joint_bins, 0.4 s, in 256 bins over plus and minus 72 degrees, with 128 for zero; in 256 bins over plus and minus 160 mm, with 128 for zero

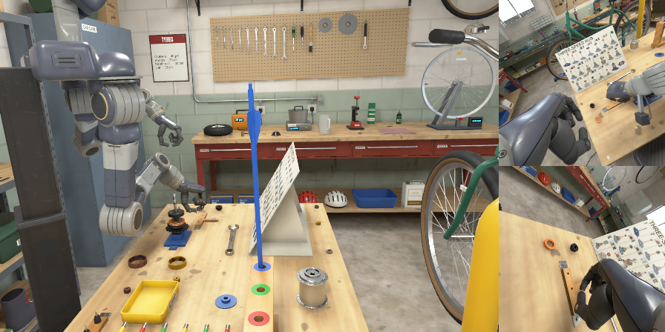R joints 70 -7 -121 96 -43 -80 44, 372 4 900, 6 -23 -97, 100 3 5, 0, tips 17 37 106, 19 53 107, 7 44 68, -10 41 60, -21 40 55. L joints 79 52 -68 116 84 -90 -9, 374 211 1112, -17 -20 -97, -75 66 -1, 5, tips 17 -33 106, 18 -61 108, 7 -44 74, -10 -40 66, -21 -39 60. Torso joints 710. Base. Camera -156 -1100 1393, 55 79 -26, 82 -58 -3

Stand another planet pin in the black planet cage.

117 151 123 143 151 132 118 0 128 128 128 128 128 128 128 128 128 128 128 128 128 128 128 128 128 128 128 128 128 128 13 128 128 128 128 128 128 128 128 128 128 128 128 128 128 128 128 128 128 128
